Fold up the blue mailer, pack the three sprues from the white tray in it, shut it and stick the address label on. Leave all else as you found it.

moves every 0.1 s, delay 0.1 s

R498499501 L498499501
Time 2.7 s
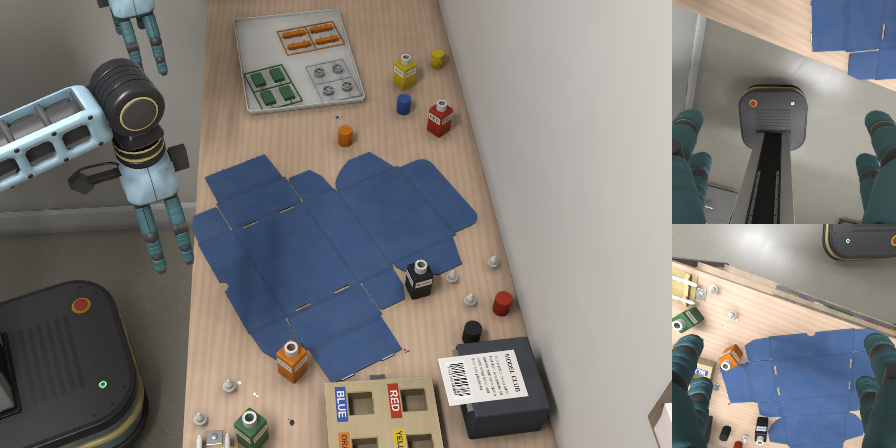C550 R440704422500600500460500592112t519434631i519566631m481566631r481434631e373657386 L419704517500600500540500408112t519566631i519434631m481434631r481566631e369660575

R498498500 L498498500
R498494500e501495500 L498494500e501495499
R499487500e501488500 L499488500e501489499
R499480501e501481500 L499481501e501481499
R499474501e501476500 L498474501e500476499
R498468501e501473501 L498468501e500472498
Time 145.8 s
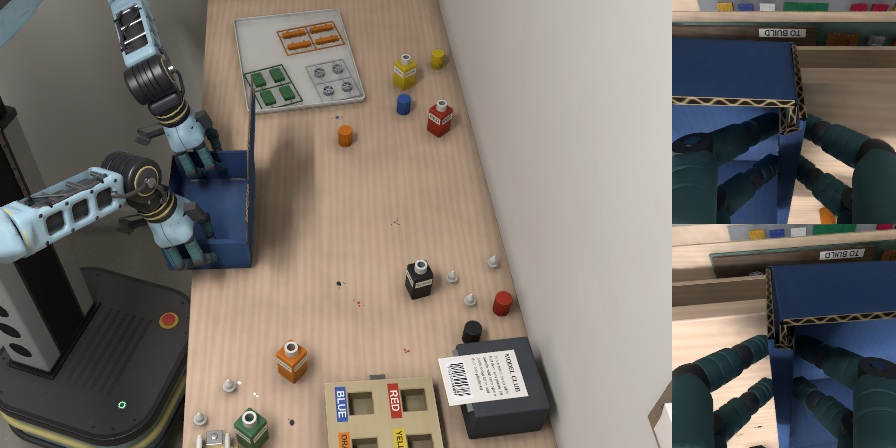C550 R443763456534594510497491600011t519485629i519513628m481512630r481487629e377685397 L442764508534594501494501600004t519511627i519491626m481491628r481510629e397705579

R499498498t500506498m500479490r500513494
Rt500506498m500480489r500513494
Rt500507497i500493496m500478488r500514493 Lr500471479
Ri500492496m500477487r500515493
Rt500508497i500490496m500476486r500516492
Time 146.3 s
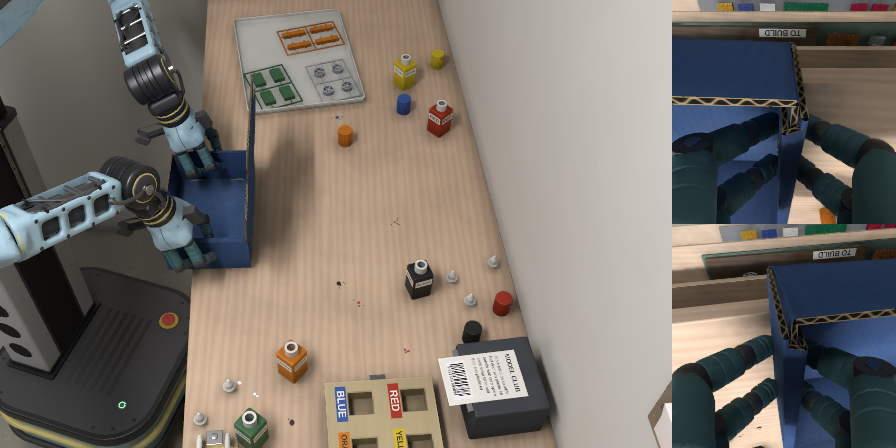C550 R443763456534593514497486599005t519487628i519509627m481509630r481489628e376685396 L442764508534594501494501600004t519511627i519491626m481491628r481510629e397705579

Ri500490495m500475485r500517491
R500499499500501500500t500509496i500488494m500474484r500518490
R500501500497501500500t500510496m500473483r500519490
R499502501493501500500i500487493m500472482r500520489 L499502501
R499503502490501500500t500511495i500486492m500471481r500521488
R500503503489501500500i500484491m500470480r500522487 L501501502
R506502504491501500500t500512494r500524486 L508501502
R513501504495502500500t500513494i500483491m500470479r500525485 L516501503
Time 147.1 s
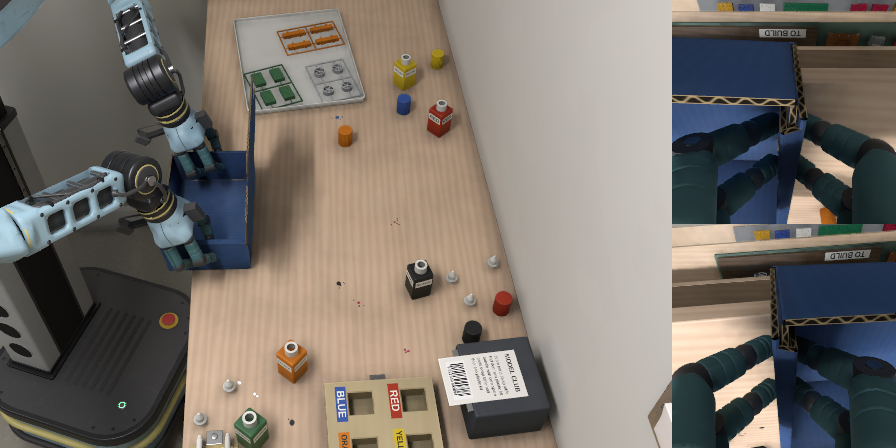C550 R443764456534594505498495600004t519488628i519508627m481508629r481489628e378686398 L442764508534594501494501600004t519511627i519491626m481491628r481510628e397705579

R519501503r500526484 L522501503500501500500
R522500503499502500500 L526501503
R523500503 L527501503500502500500
R522500503500502500500 L527501503
R522500503 L527501503
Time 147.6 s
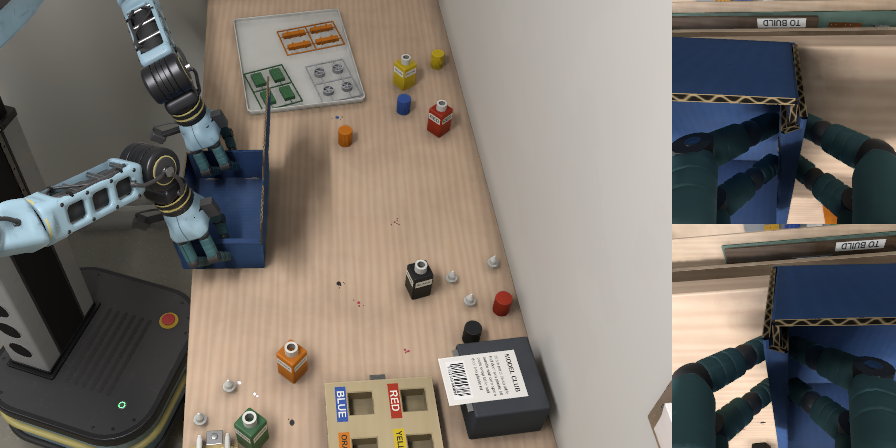C550 R449764457534594500499500600003t519488628i519508626m481508629r481489628e383687403 L448764508534594501495500600004t519511627i519491626m481491628r481510628e401704578

R523500503500502499500 L527501503500501500500
R523500503 L527501503500502500500
R523500503500502500500 L527501503
R523500503500502500500i500485492r500527484 L527501503
R522500503 L526501503500501500500
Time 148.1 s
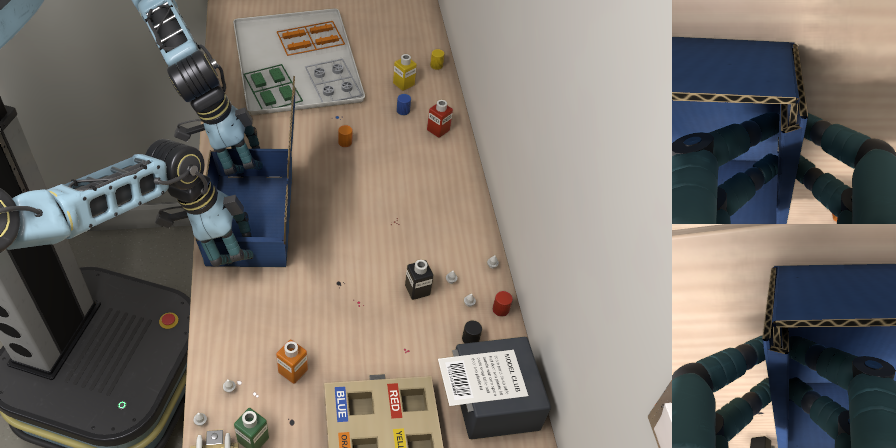C550 R459764458534594500502500600003t519488628i519508626m481507629r481489628e388687408 L460764509534594500498500600004t519511628i519491626m481491628r481510628e407703577

R515500502 L519501502
R508500502
hold
L501501501500500499500
hold
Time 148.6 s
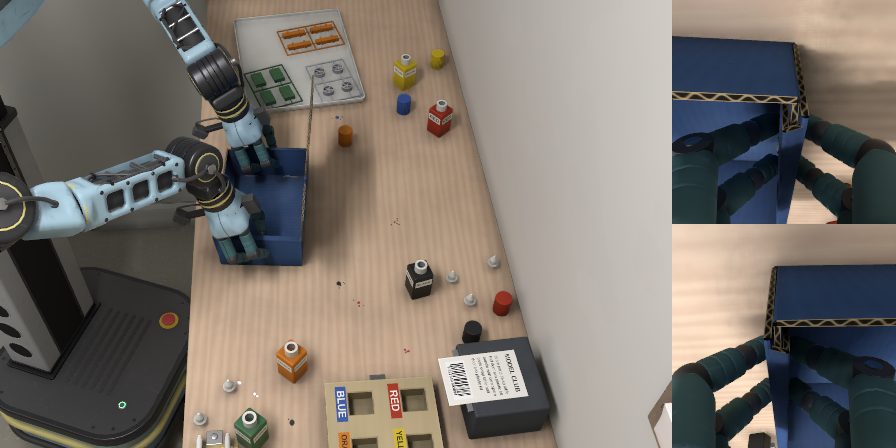C550 R465764458534594499503500600003t519488628i519508626m481507629r481488628e391687412 L467764510534594500499500600004t519511628i519492626m481491628r481510628e410703576

hold
Rt500510495i500489495m500477486r500521488 L500502501500501500500
R500500502t500503499i500496499m500492497r500508497 L499504501500502500500
R500500503t500499500i500501500m500501500r500499500 L499506501500503500500
R500499504t500497500i500503500m500503500r500497500 L499507501500503500500t499490495
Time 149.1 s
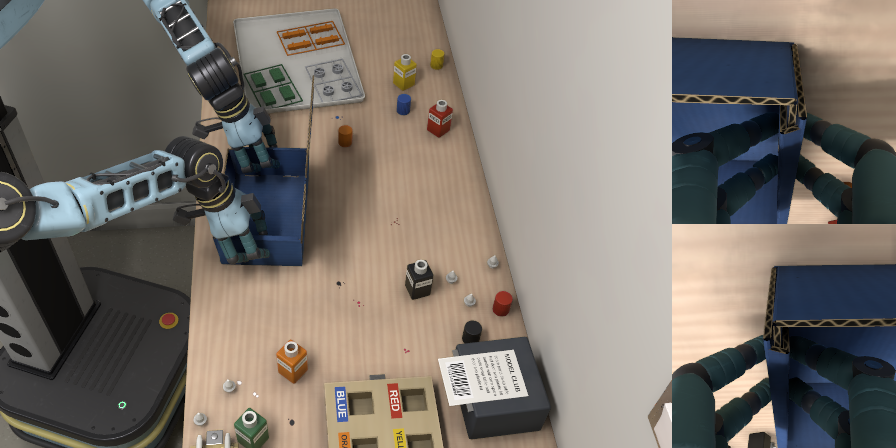C550 R465764459534594499503500600005t519487628i519508627m481508629r481487629e392687412 L467764510534594500501500600004t519511627i519491626m481491628r481510628e410703576

Rt500496500i500505500m500505500r500496500 Li501513494
R501500502500500499500t500487502i500516503m500519501r500488501 L499507501i501513494
R504499501499500492500t500485502m500517501r500486501 Li501513494
R508497501498500484500i500513503m500513501r500487501e494502496 Li501513494
R511496500497500478500t499497501i500507502m500506501r500494501 Lt501489495i500517490m500526484r500473484
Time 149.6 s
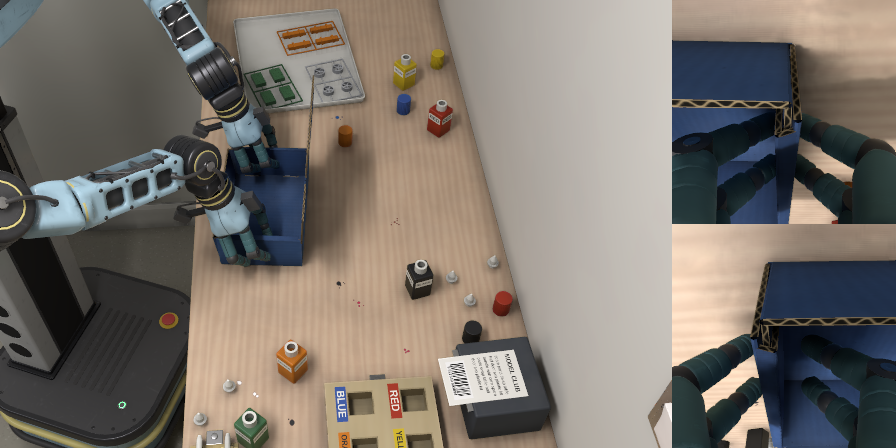C550 R466764459538592498503500600033t519472630i519522629m481524630r481475630e392687412 L467764510535594499503500600004t518511627i519491626m481491628r481510628e410702577

R512495501497499476500i500504501r500499501
R513495501497499475500i500503501
R513495501497499474500t500501500m500501500
R513495501497499474500
R512496501497499475500
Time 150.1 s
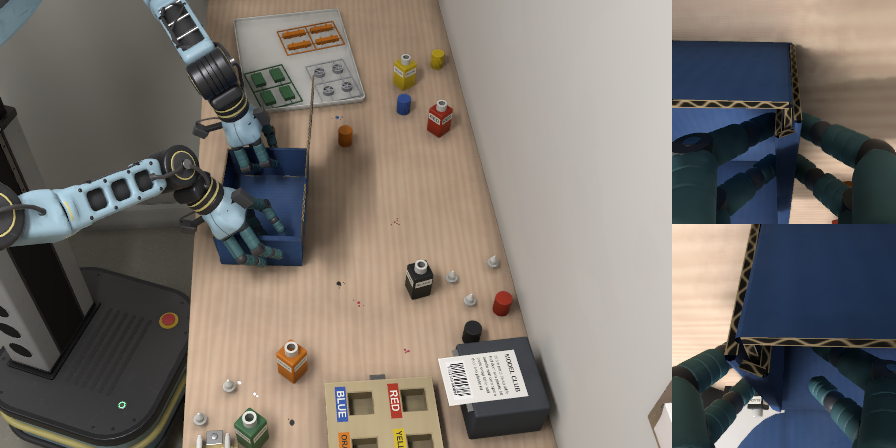C550 R472761459566575495503503600039t518472631i519527631m481528631r481472631e387690411 L467764510535594499503500600003t519511627i519491626m481491628r481510628e410702576

R509497502498499482500
R505498502498499489500
hold
hold
hold
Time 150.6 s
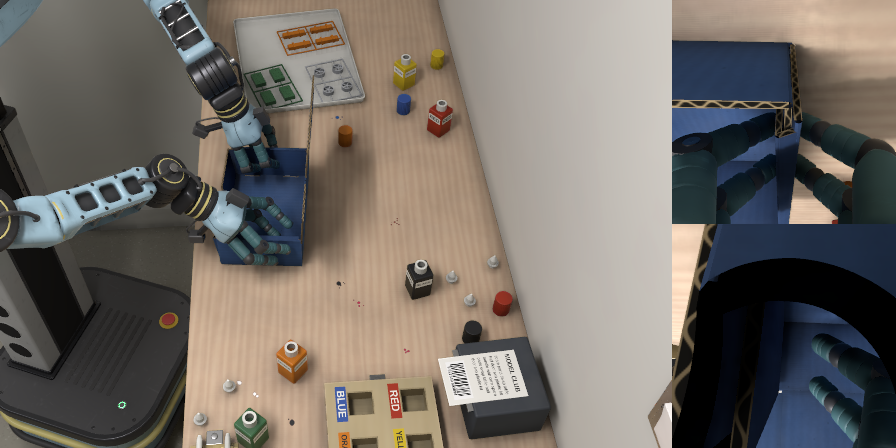C550 R475760460580560494503506600040t518472631i519528631m481528631r481472631e383694413 L467764510535594499503500600003t519511627i519491626m481491628r481510628e410702576

hold
R499502497t500505500i500495500m500495500r500505500
R499504495 L499506501500501501500
R500504495i500495500
R500503497t500505500i500495500m500495500r500505500
Ri500495500m500495500r500505500
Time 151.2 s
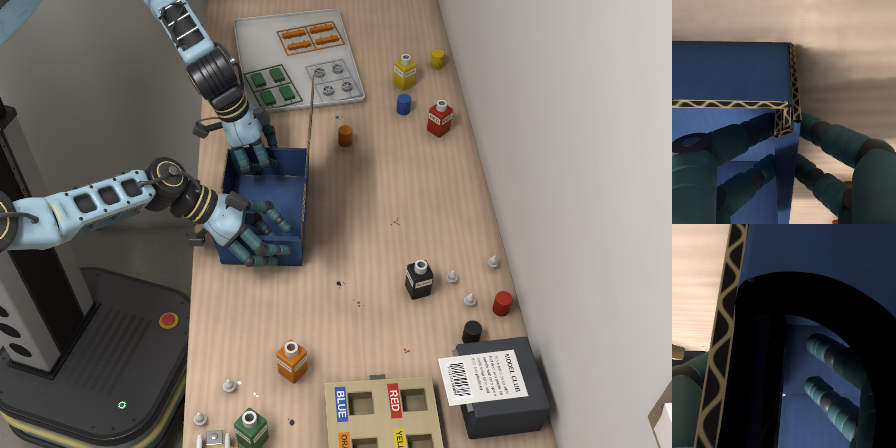C550 R475761459580560494503506600032t518476631i519524631m481524631r481475631e383694413 L467764510535594498503500600003t519511627i519491626m481491628r481510628e410702577

Rt500504500i500495500
Rt500504500i500495500m500495500r500505500
Rt500504500i500495500m500495500r500504500
Rt500504500i500495500r500504500
Rt500504500i500495500m500495500r500504500
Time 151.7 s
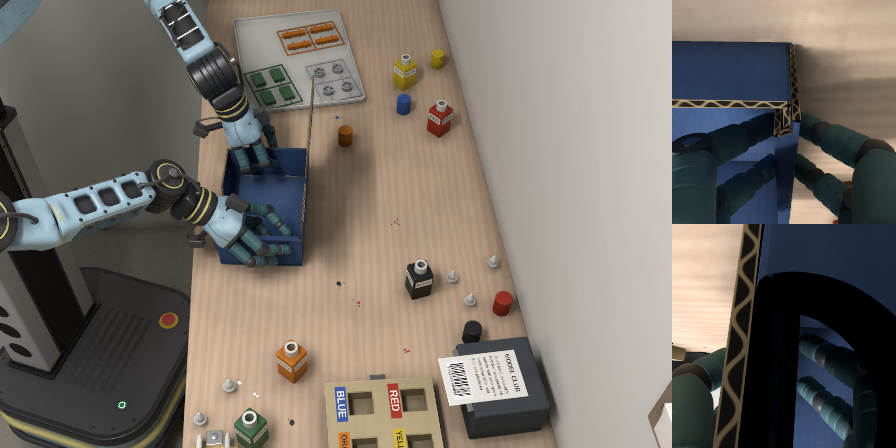C550 R475761458580560494503506600018t518483631i519517631m481517631r481482631e383694413 L467764510535594498504501600003t519511627i519491626m481491628r481510628e410702577

Rt500504500i500495500m500495500r500504500
Rt500504500i500495500r500504500
Rt500504500i500495500m500495500r500499500
Rt500499500i500499500m500495500r500499500
Rt500499500
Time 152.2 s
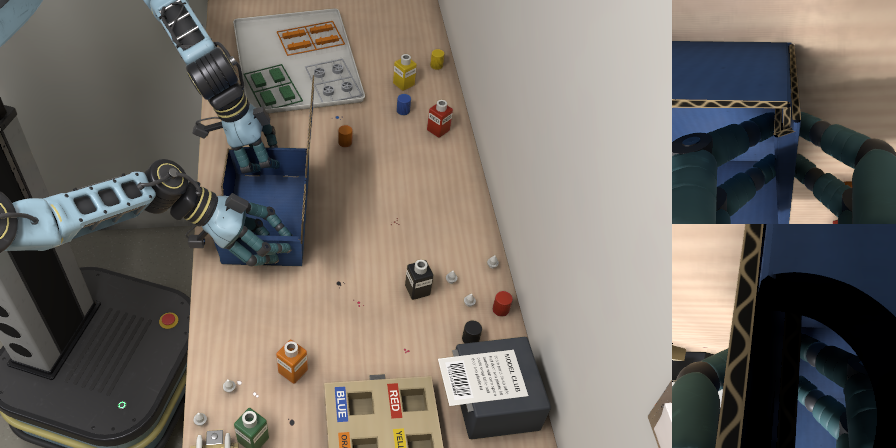C550 R475761458580560494503506600007t518487631i519511631m481511631r481485631e383694413 L467764510535594498504501600003t519511627i519491626m481491628r481510628e410702577

Ri500500499m500495500
Rt500506498i500492497m500494497r500507497
Rt500515494i500479490m500482490r500521491
Rt500522488i500468480m500471480r500532481
Rt500523487i500467478m500469478r500533480
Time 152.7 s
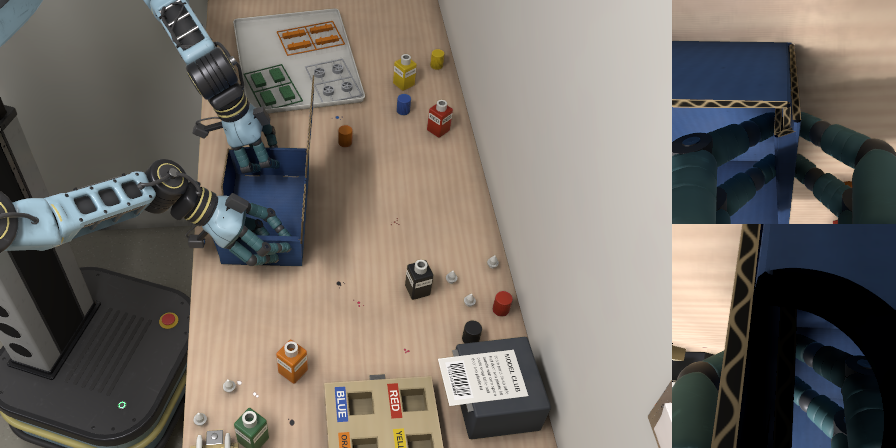C550 R475761458580560494503506600004t518488631i519508631m481507630r481487630e383694413 L467764510535594498504501600003t519511627i519491626m481491628r481510628e410702577

Rm500469478
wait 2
R499502501t500518491i500473483m500474483r500527485 Lt500495498i500509496m500514493r500485493
R500504501t500515493i500477487m500478487r500523489 Lt500499500i500499500m500499500r500499500
R500507501t500513494i500480489m500481489r500519491 Lt500502500i500498500m500498500r500502500
R500509500t500511495i500482491m500483491r500517492 Lt500504500i500496500m500496500r500504500
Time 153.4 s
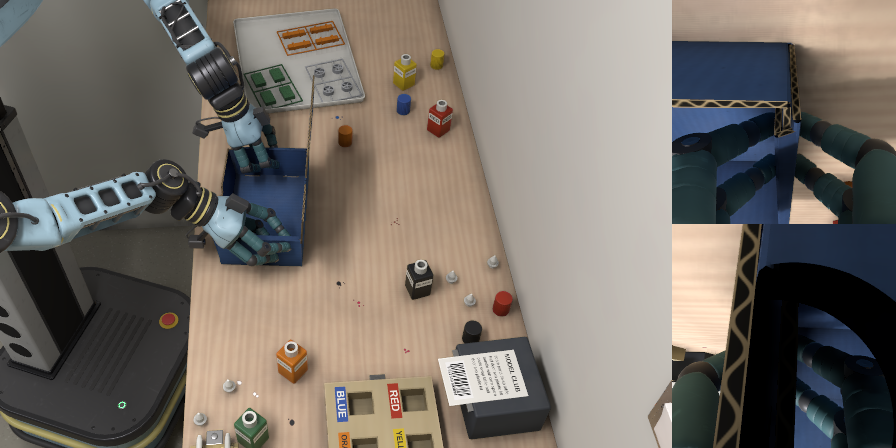C550 R475762458580560494503506600003t518489630i519508630m481506630r481487630e383694413 L467764510535594498504501600005t519511627i519490626m481490628r481511628e410702577

R499511500t500510496i500484492m500485492r500516493 L499502500t500512502i500489502m500487501r500513501
R499514500i500485493m500486493r500515494 L500499499t500514503i500484504m500483502r500515502
R499516500t500510496i500486493m500487493r500514494 L500498499t500511503i500482504m500484502
R500516500t501509497i500487494m500488494 L501497499t500506502i500484503m500492501
L501497498i500488502m500497501
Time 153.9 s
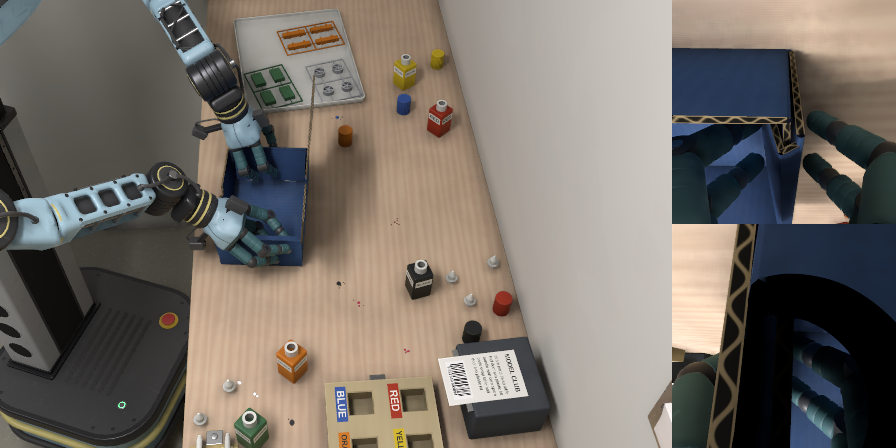C550 R475763458580559494503506600004t518488630i519508630m481506630r481486630e383695415 L466765510534594498504500600035t519525630i519474630m481475630r481524630e410702576

R500513499m500489495r500514495 L501497498
Ri500488495r500514495 L501497498t500501500i500497501
L502498498i500503500
Rm500490495r500514495 Li500507499m500501500
Ri500489495 L502499499500500499500i500508499
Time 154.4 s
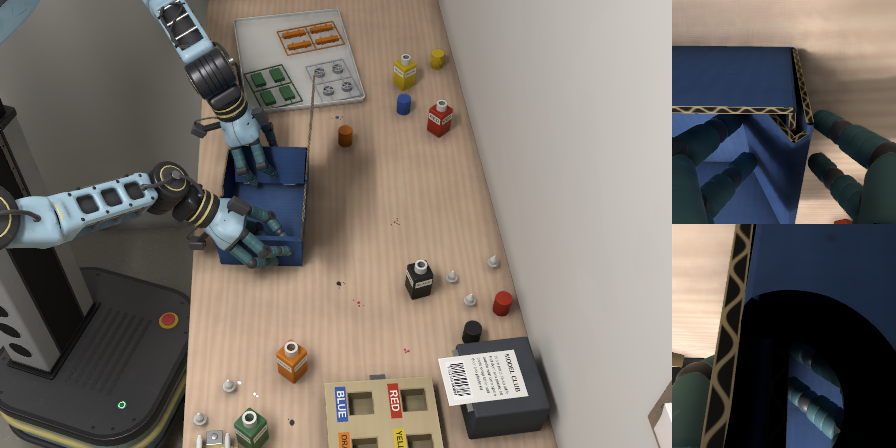C550 R475764459578562494503506600004t518487631i519507630m481506630r481485631e383694415 L466764510534594498504500600049t519528631i519463632m481471631r481527631e410702576

L506498499501500492500i500508499
L509497499501500484500i500508499
L513496499501501478500
L514496498501501475500i500506500
L515496498502501474500
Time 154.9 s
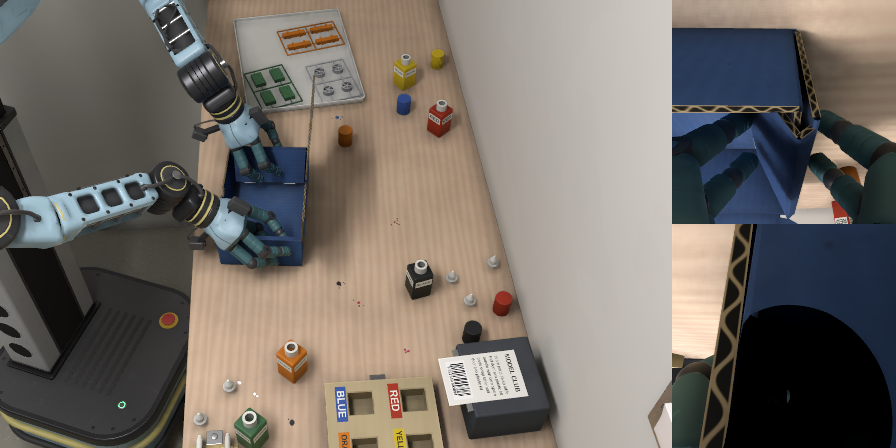C550 R475764459578562494503506600004t518487631i519507630m481506630r481485631e384694415 L469763509546589499504499600041t519528631i519470631m481472631r481527631e409702577

L515496498502501474500
L515496498501501474500
L514497498501501475500i500502500
L510498498501501482500i500501500
hold
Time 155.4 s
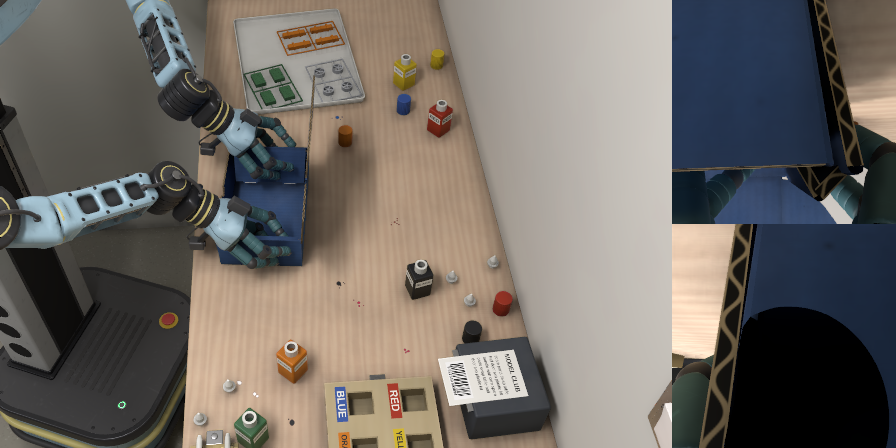C550 R475764459578562494503506600004t518487631i519507630m481506630r481485631e384694415 L475761509574567500504496600038t519528631i519473631m481472631r481527631e406704576

L503500499i500499500
hold
hold
Li500499500
hold
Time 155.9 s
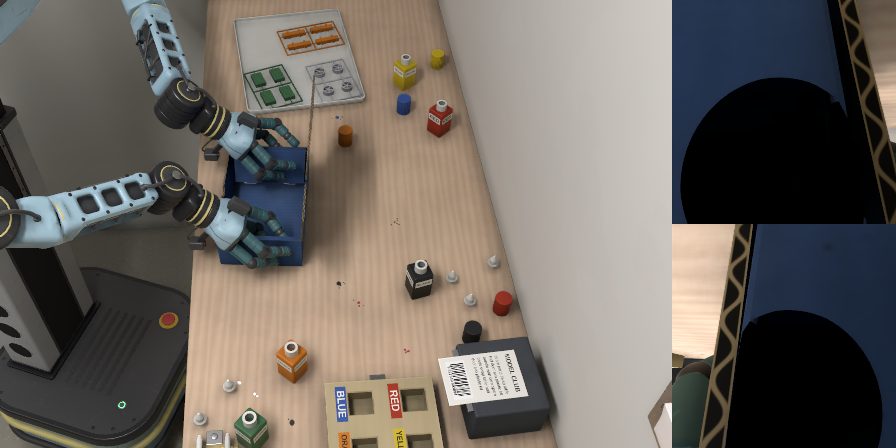C550 R475764459578562494503506600004t518487631i519507630m481506630r481485631e384694415 L476760508580560500504495600040t519528631i519472631m481472631r481527631e405704576

hold
L502501500
L503502500
hold
hold
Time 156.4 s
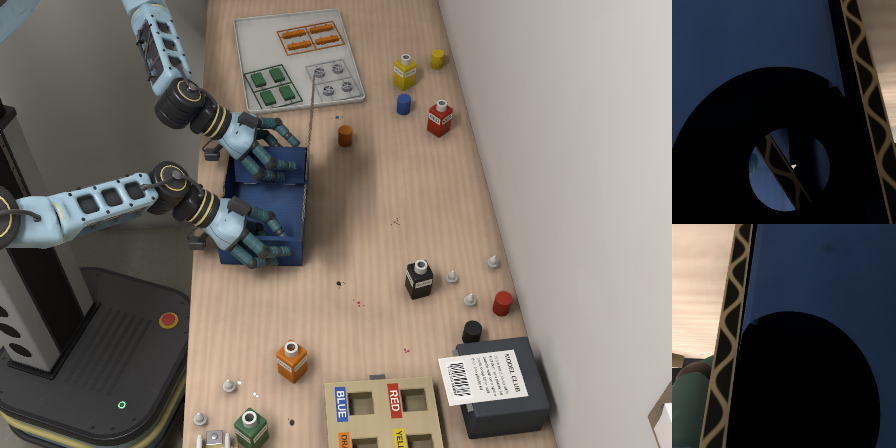C550 R475764459578562494503506600004t518487631i519507630m481506630r481485631e384694415 L476760508580560500504495600041t519528631i519471631m481472631r481527631e405704576

hold
L502504503t500496500m500505500r500496500
L501505505
L501505505t500496500m500505500
L501504503t500496500m500505500r500496500
Lt500496500m500505500r500496500
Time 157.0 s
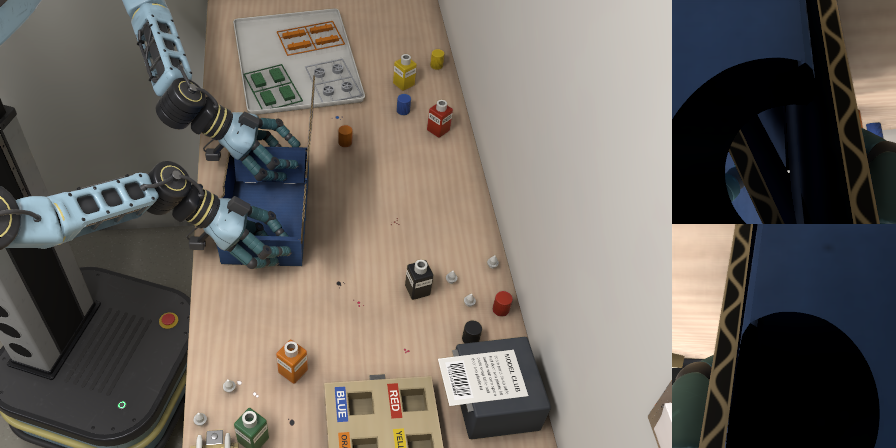C550 R475764459578562494503506600004t518487631i519507630m481506630r481485631e384694415 L477761510580560500504495600038t519524631i519471631m481476631r481524631e405704576

Lt500496500m500505500r500496500
Lt500496500m500505500r500496500
Lt500496500m500505500r500496500
Lt500496500m500505500r500496500
Lt500496500m500505500r500496500
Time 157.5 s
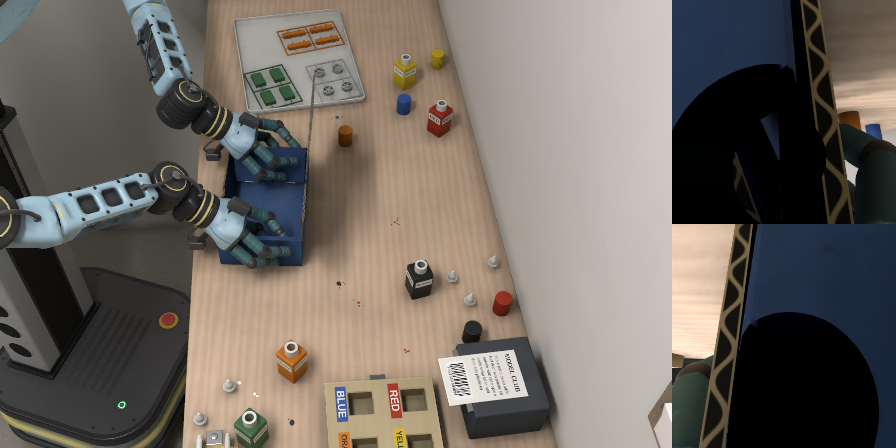C550 R475764459578562494503506600004t518487631i519507630m481506630r481485631e384694415 L477761510580560500504495600032t519519631i519470631m481482631r481519631e405704576

Lt500496500m500505500r500496500
Lt500496501m500500499r500496501
Lt500496501m500499500r500496501
Lt500495500r500501500
Lt500494500
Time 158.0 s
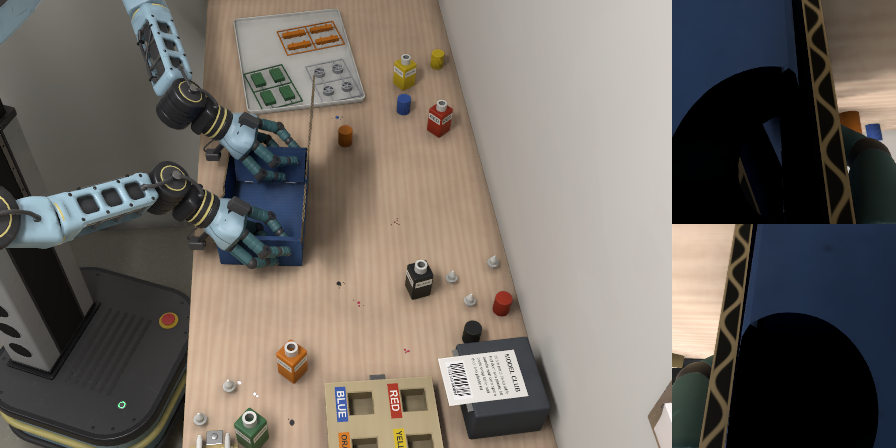C550 R475764459578562494503506600004t518487631i519507630m481506630r481485631e384694415 L477761510580560500504495600025t519512632i519470631m481484631r481514632e405704576

Lt500494497i500509498m500509496r500490496
Lt500487493i500524493m500523489r500477489
Lt500479487i500536485m500534480r500467481
Lt500479487i500531485m500533479r500469480
Li500519491r500472482
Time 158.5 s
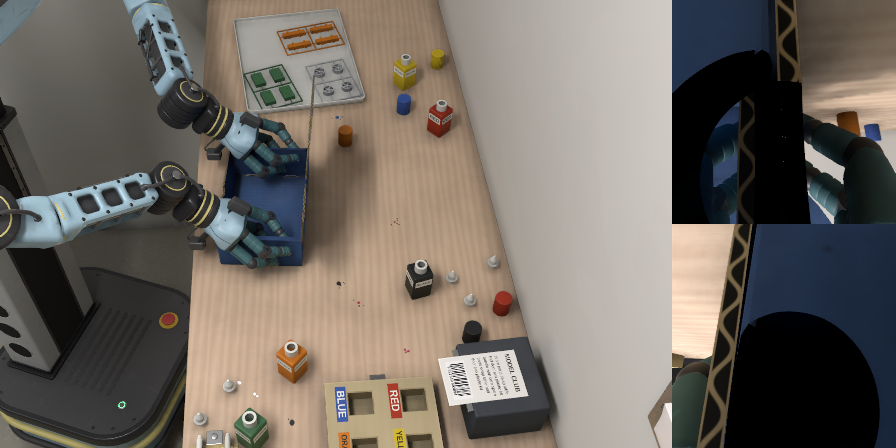C550 R475764459578562494503506600004t518487631i519507630m481506630r481485631e383694415 L477762511580560500504494600003t519506629i519487627m481489630r481508629e405704576

Lt500482489i500518491
hold
Lt500484491i500515493m500528483r500475484
L500502497t500488494i500510496m500523488r500479489
L500505497t500490495i500506497m500520490r500483491
L500507497t500492496i500504499m500517492r500485493
L500509497t500493497i500502499m500515493r500487494
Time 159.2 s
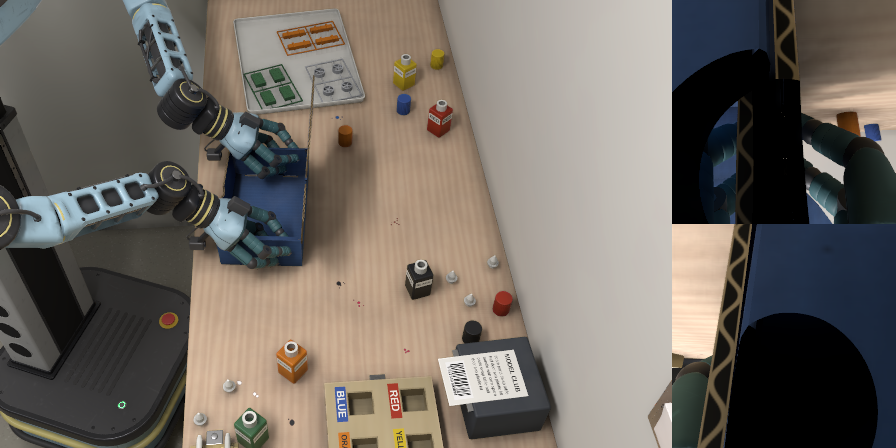C550 R475764459578562494503506600004t518487631i519507630m481506630r481485631e383694415 L477762511580560500504494600004t519506629i519486627m481489630r481508629e405704576

L500511497t500494498i500501500m500514494r500488495
L501513497m500513495r500488495
L501515498i500501500m500512495r500489495
L501516498t500494497m500511495
Li500500501r500489495
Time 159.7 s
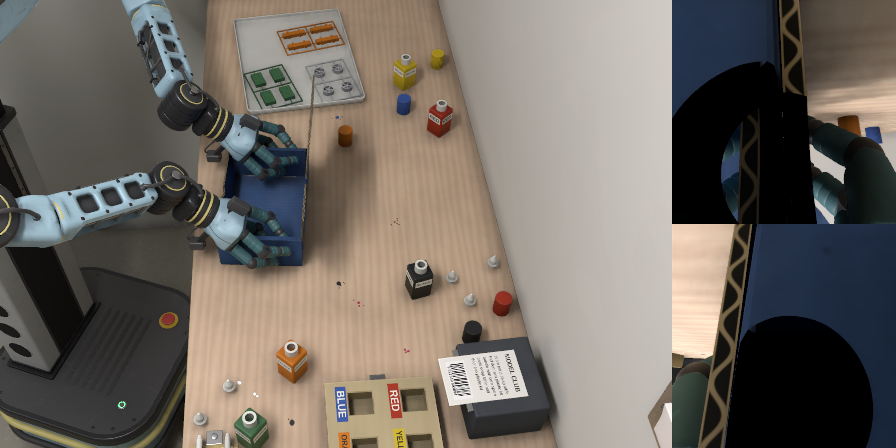C550 R475764459578562494503506600004t518487631i519507630m481506630r481485631e384694415 L477763510580561500504495600006t518508630i519486628m481489630r481509630e405704576

Lm500511496
Li500499500m500510496r500489495
L502512498500499496500
hold
hold
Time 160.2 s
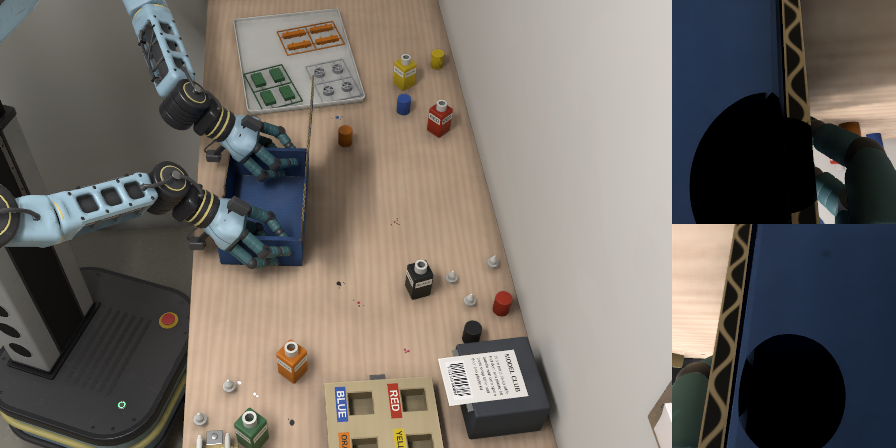C550 R475764459578562494503506600004t518487631i519507630m481506630r481485631e384694415 L477764510577563500504495600007t518508630i519485628m481489630r481510630e405704575

hold
R500511499 L502512499
R500512499 L502513499
R500513499 L502515499
R501514499
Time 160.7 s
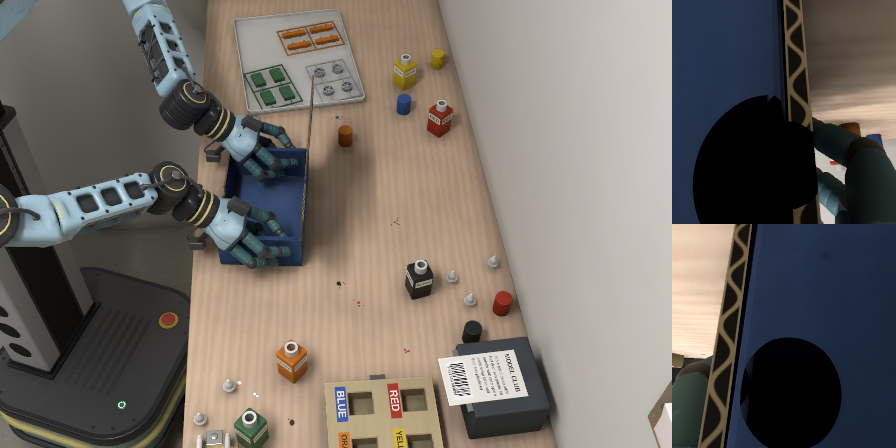C550 R475764459578562494503506600004t518487631i519507630m481506630r481485631e384694415 L476764510577564500504495600008t518508630i519485628m481489630r481510630e405704575

L502515499
R501513499501500497500
hold
L503514499
hold
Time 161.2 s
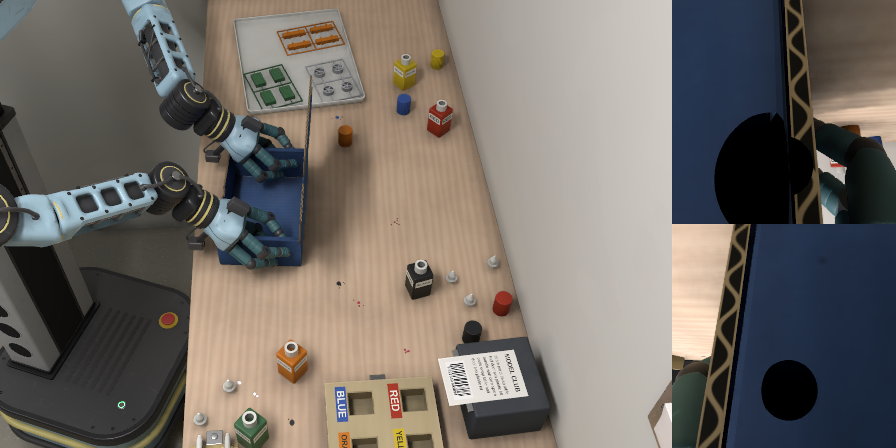C550 R474764459578563494503506600004t518487631i519507630m481506629r481485631e384694416 L476765510576565500504495600008t518509630i519485628m481489630r481510630e405704575

hold
Rt500505498i500495498m500495498r500507498 Lt500497499m500505498r500495498
Rt500501500i500501500m500501500r500501500 Lt500499500m500499500r500499500
Rt500498500i500502500m500502500r500498500 Lt500502500i500498500m500498500r500502500
Rt500496500i500505500m500505500r500496500 Lt500504500i500495500m500496500r500504500
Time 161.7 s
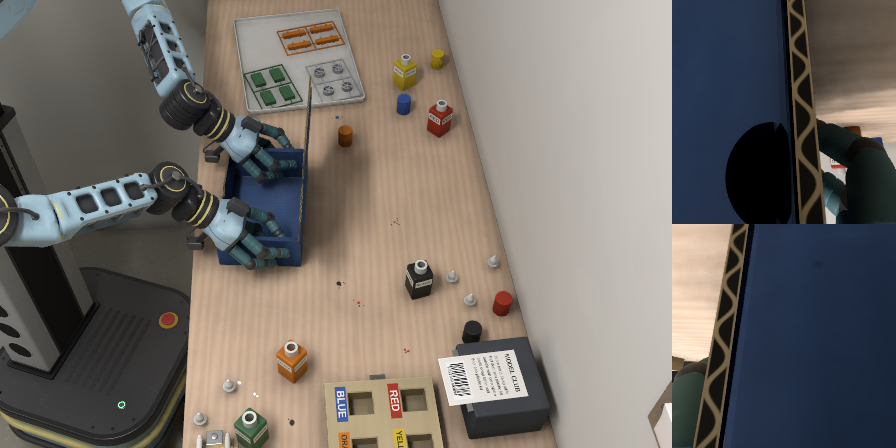C550 R474765459577563494503506600006t518485632i519508630m481506630r481483632e384694415 L476765510576565500505495600009t518510631i519485628m481488630r481512631e405704575

Rt500491499i500514500m500514500r500491499 Lt500513500i500488502m500489501r500512500
Rt500488499i500517501m500518502r500488499 Lt501518500i500487502m500487501r500516500
R503506495t501488498i500518501m500516501r500488498 Lt501514500i500492502m500489501r500513500
Rt500496500i500517502m500510501r500496500 Lt501506500i500498501r500506500
Rt500501500i500515501r500502500 Li500500501m500496500
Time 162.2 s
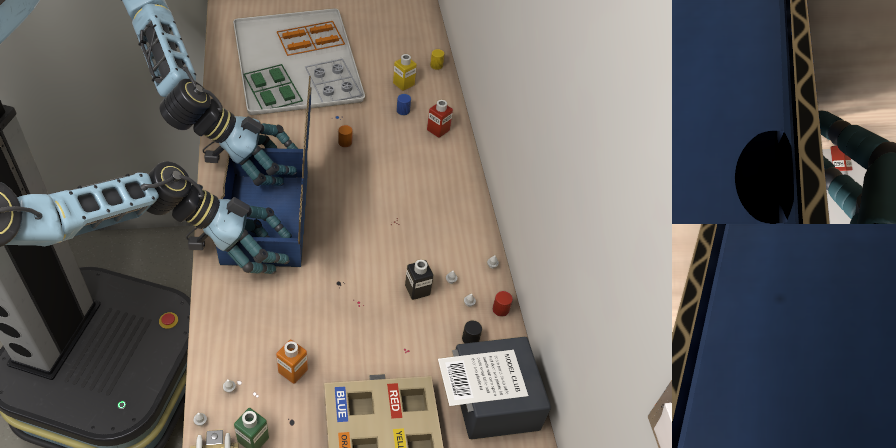C550 R474766460578562493504506600034t519470630i519520630m481523631r481469631e384695417 L476765509575566499505496600039t518528631i519473630m481476631r481527631e405704575

Ri500514501
Ri500513501
Rt500501500m500501500r500502500
Ri500509502
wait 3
R503505495 L505510502
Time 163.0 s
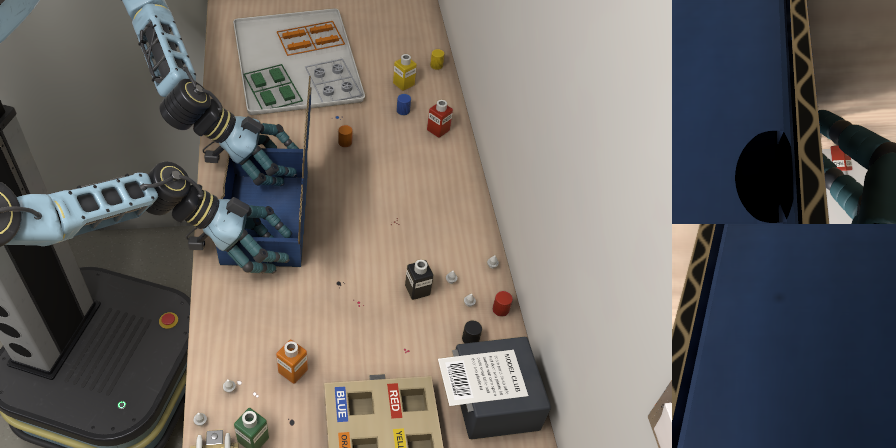C550 R474766459578562493505506600039t518473631i519528630m481527631r481473631e384695417 L476765509575566499505496600038t519527631i519473631m481473631r481527631e405704575

R503500496i500507502 L505505502
R503495496 L505500502
R503490496i500505502 L504495502
R502487496501498500500i500499500 L503491502500499494500
R499487498501499504500i500494499 L500490501500499499500
R495488500502499509500i500493499 L496489501499499506500
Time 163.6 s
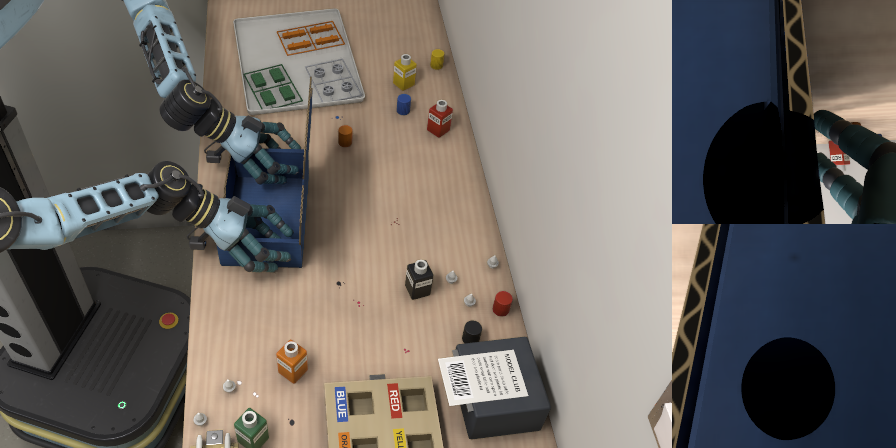C550 R475764458579561493504506600045t518473631i519534632m481527631r481473631e383695415 L477764510577564500504495600038t519527631i519473631m481473631r481527631e405704576

R492490501502500515500 L492491502499499513500e507495506
R490492501502500519500 L490492501499499518500
R490494500503500521500 L490494500499500521500
R490495500503500522500 L491494500499500522500
R490495500503500523500e519483497 L491494500499500523500
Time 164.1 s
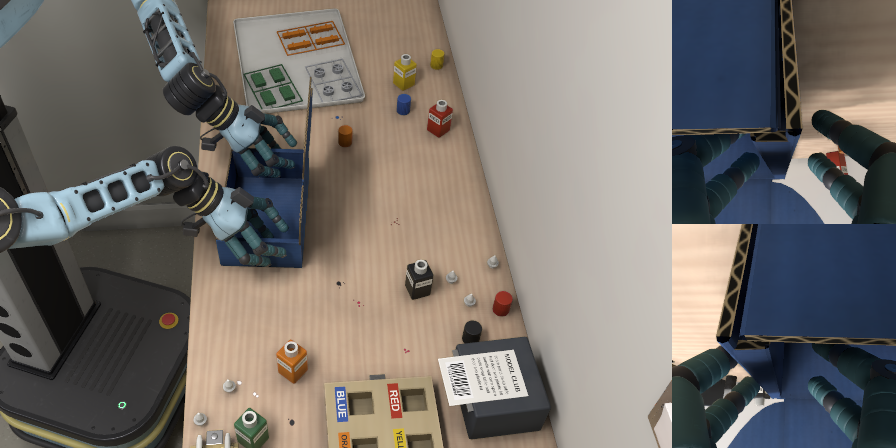C550 R472760458565575495503504600039t518473631i519528632m481527631r481473631e386690410 L474761510565576500503497600038t519527631i519473631m481473631r481527631e407703578

R490495500503500524500 L490494500499500523500
R490495500503501524500 L490494500498500523500
R491495501502501520500 L491495500498500520500
R494496501502500513500 L493497500499500513500
hold
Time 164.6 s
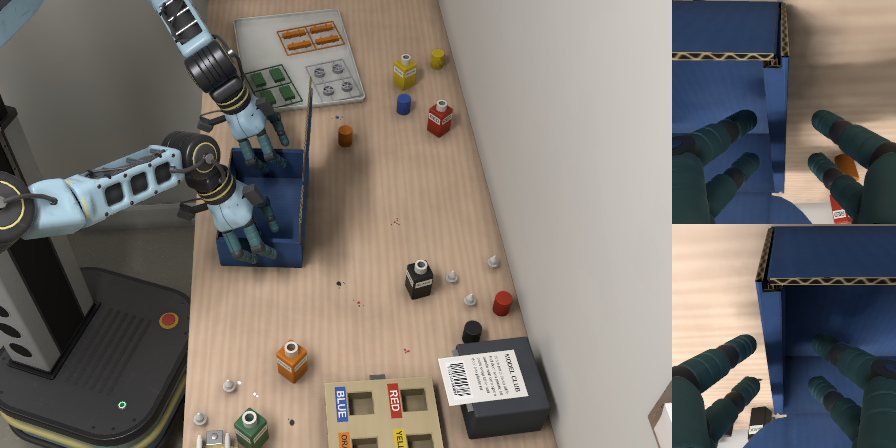C550 R468759458542591498503501600039t518473631i519528631m481527631r481473631e393684410 L471759510542591499504499600038t519527631i519473631m481473631r481527631e411701578

hold
hold
hold
hold
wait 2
R499501500 L498499500
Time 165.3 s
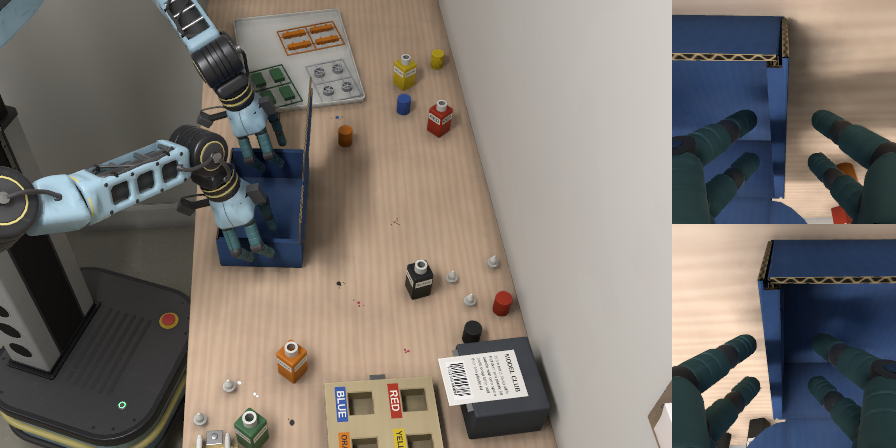C550 R467758458534594499503500600039t518473631i519528631m481527631r481473631e394684410 L469758510534594499504500600038t519527631i519473631m481473631r481527631e412701577

R498501499 L497499500
hold
hold
R499500500
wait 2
R495487500 L495487500
R491476500 L492476500
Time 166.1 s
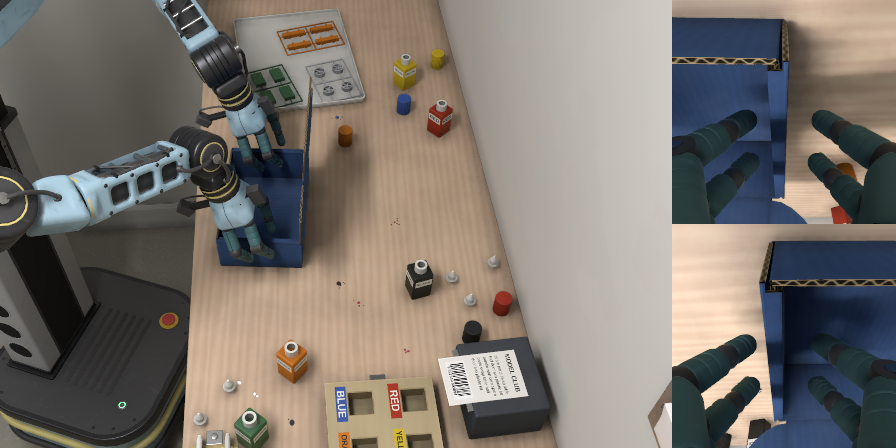C550 R467758458534594499503500600039t518473631i519528631m481527631r481473631e394684410 L469758510534594499504500600038t519527631i519473631m481473631r481527631e412701577

R490473499500500501500 L491474501500500501500
R492479497500500504500 L493479503500500503500
R495487492499500510500 L496487506501500510500
R497494488499501517500 L498493510502500516500
R498497485499501521500 L499497512502500521500
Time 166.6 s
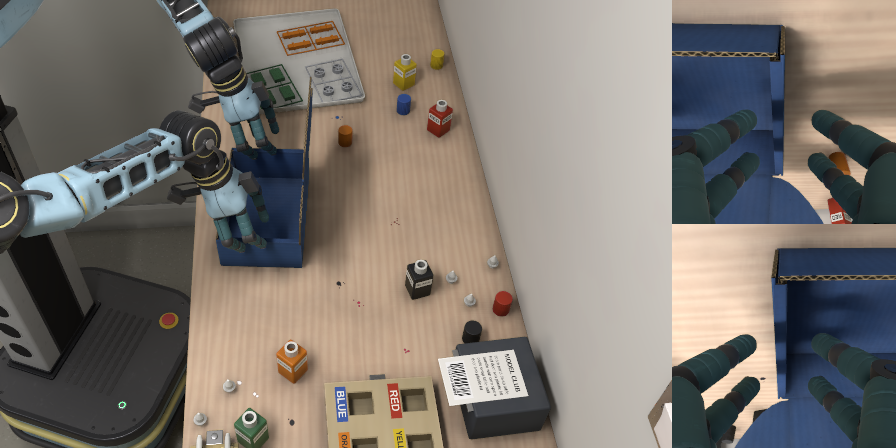C550 R464750457530595499503500600039t518473631i519528631m481527631r481473631e393681407 L466750511531595499504500600038t519527631i519473631m481473631r481527631e413700579

R498498484500501522500 L499499513502500522500
R497500487500500518500 L499501510502500519500
R497503491500500513500 L498503507501500514500
R498507495 L498507504
R498510498500500504500 L498509502
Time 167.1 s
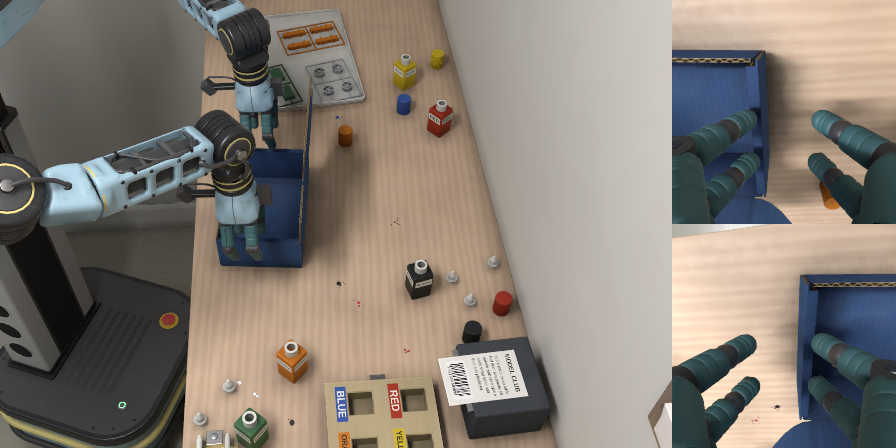C550 R463750452507600498504502600039t518473631i519528631m481527631r481473631e399678410 L466750515507600501504498600038t519527631i519473631m481473631r481527631e417699576

R498510499 L499510501
R499510500 L499510500
R499509499 L499510501
R499511499 L499512501
R499514499 L499514501i500499502m500499501
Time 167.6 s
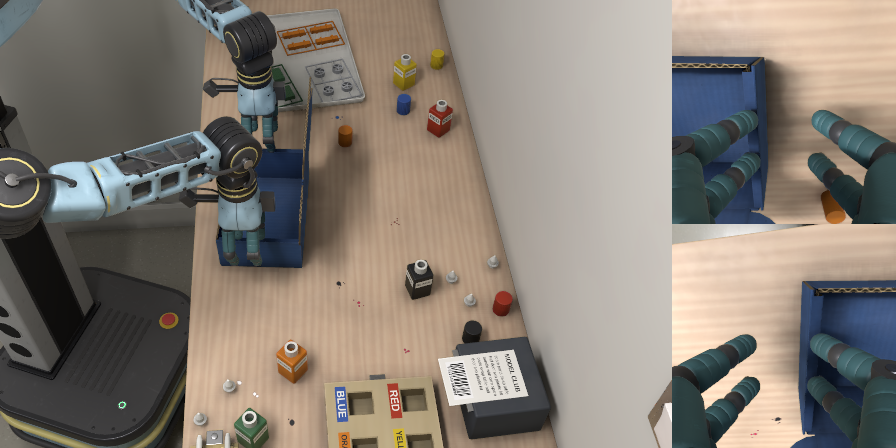C550 R463753451501600499504501600037t518473631i519527631m481526631r481473631e400679413 L466753516502600500504500600037t519527631i519474630m481474630r481527631e417699576

R499515498 L499516501
R499515498m500502501 L499516502i500498503m500498502
Ri500503502m500503502 Li500497503
Rm500504502 Lm500497502
Ri500504503 Li500496504m500496502
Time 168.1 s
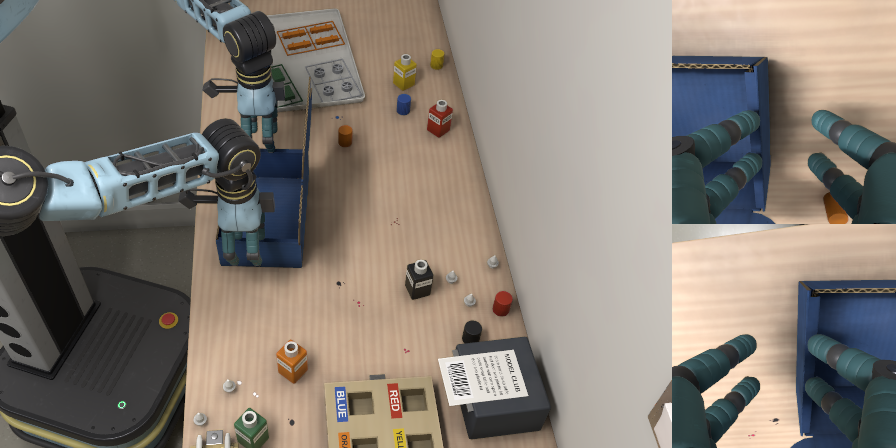C550 R463754452502600501504499600035t518473631i519525629m481524630r481473631e400679413 L465753515502600498504502600036t519527631i519475629m481475630r481527631e417699576

Ri500505503m500505503 Li500495504
Ri500505504m500506503 Lm500495502
Ri500506504m500507503 Li500494505m500495503
hold
R500513497t500499500i500508504m500509503r500499500 L500514502t500506500i500486504m500487502r500507500
R500504497 L500505502t500518500i500471502m500472500r500519500
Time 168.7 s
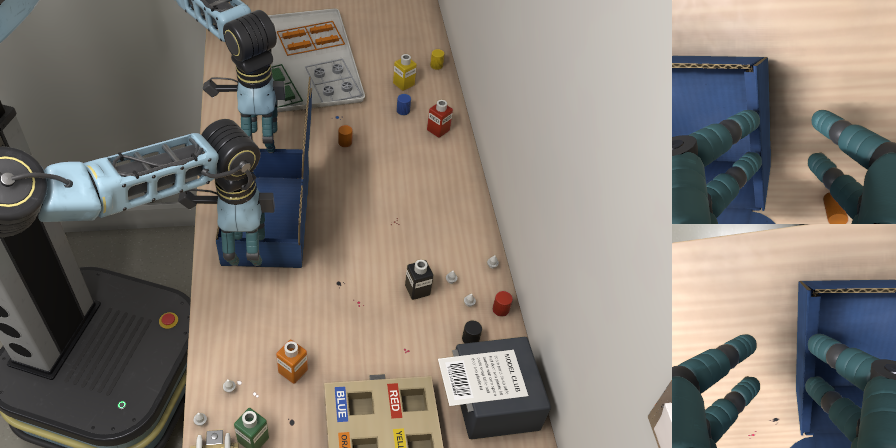C550 R463753452502600501504499600036t518473631i519525630m481525630r481473631e399679413 L465753515502600497504503600037t519527631i519475630m481474631r481527631e417699576

R500494497i500509503m500509502 L500494502t500519500i500465500m500467498r500520500
R500484498i500508503m500509502 L500484500i500464498m500467497
R499476497498500499500i500508502 L500474502503500499500i500483497m500491498
R498475492498500497500i500502500m500498499 L498474510502499499500i500503499m500505500r500503500
R497479485499500496500i500497498m500495498 L497481521501498500500i500511500m500510501
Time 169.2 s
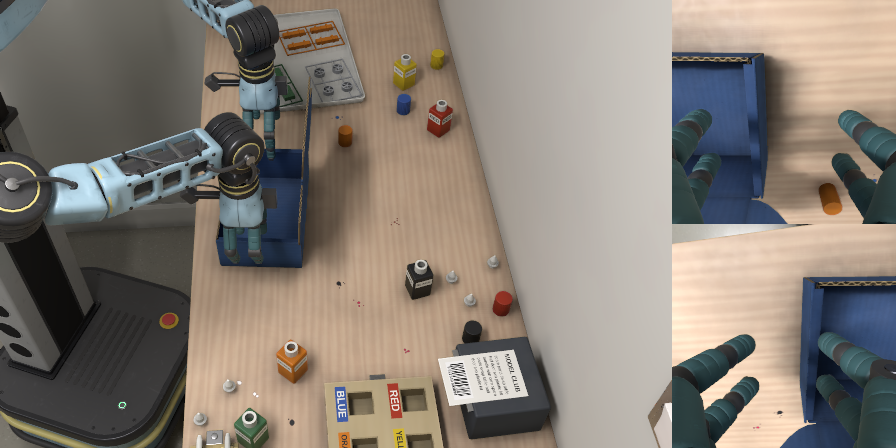C550 R464749451501600499504501600045t518472631i519533634m481534633r481472631e399678411 L466749516502600501504499600090t519547631i519440630m481443630r481547631e418699576

R500484474500500494500i500495498m500494498 L500486537500496500500i500511501
R503487465500500492500 L504489550500495500500
R504487459500500491500e482489471 L512493559500493500500
R503487457500500491500 L519497563500491500500m500501500
R503486456500500490500 L528502562500490501500
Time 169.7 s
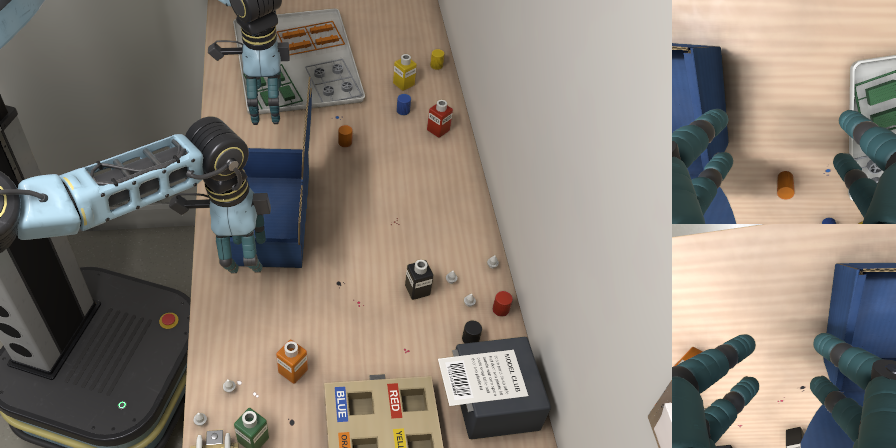C550 R465742439511599499504501600041t518472631i519529632m481528631r481472631e394675402 L468744533502600501497499600079t519547631i519452631m481452631r481548631e415695587

R502487458501500491500 L535505561500489501500
R502491469500500493500 L540508559500489500500
R500495482 L542509558500489500500e509492505
L543510558500489500500e512493500
L542511558500489500500
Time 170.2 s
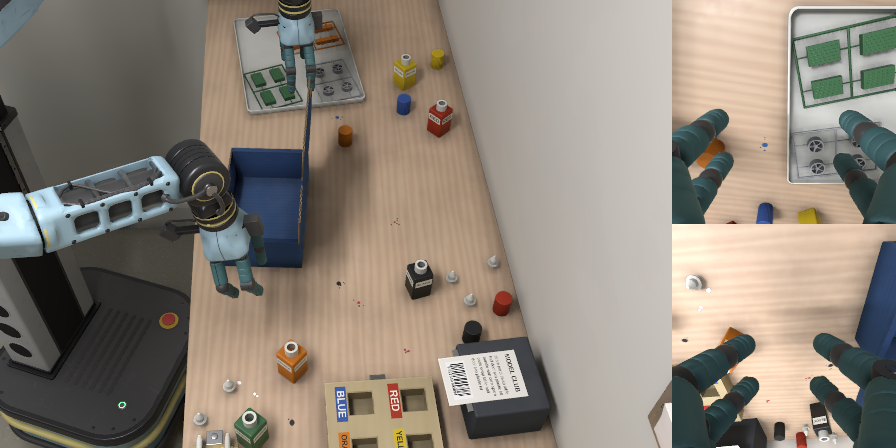C550 R466738427520598499504500600041t518472631i519529632m481528631r481472631e387672393 L481746555500600500484500599079t519547631i519452631m481452631r481548631e416689596

R499500500 L540511555500489499500
L535513549500490499500
L525522536501493499500
L515529522501496499500
L507525510501498499500
